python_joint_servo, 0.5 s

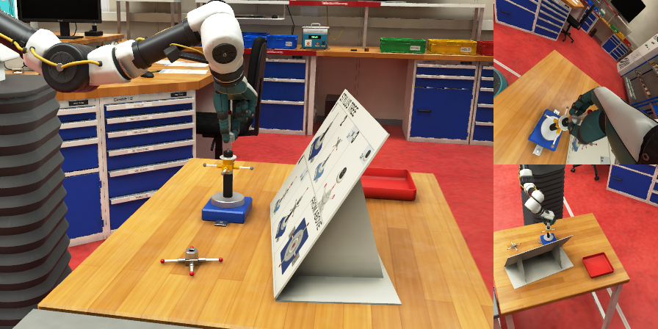R joints 57 15 58 47 -107 -71, 600 -261 174, 0 0 -100, 23 97 0, 14, tips 14 33 123, 24 61 125, 6 63 125, -10 43 56, -22 42 51. Torso joints 408. Base. Camera 619 -1398 437, 2 96 -28, 100 -1 2
arm.servo_j([0.992, 0.256, 1.006, 0.828, -1.863, -1.244])
arm.gripper.move(0.014)
arm.move_thumb(0.014, 0.033, 0.123)
arm.move_index(0.024, 0.061, 0.125)
arm.move_middle(0.006, 0.063, 0.125)
arm.move_ring(-0.010, 0.043, 0.056)
arm.move_little(-0.022, 0.042, 0.051)
torso.move(0.408)
base.move(0.000, 0.000, 0.000)

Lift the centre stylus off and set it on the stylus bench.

arm.servo_j([0.859, 0.132, 1.274, 0.552, -1.641, -0.665])
arm.gripper.move(0.000)
arm.move_thumb(0.017, 0.055, 0.115)
arm.move_index(0.022, 0.051, 0.121)
arm.move_middle(0.006, 0.050, 0.119)
arm.move_little(-0.021, 0.042, 0.050)
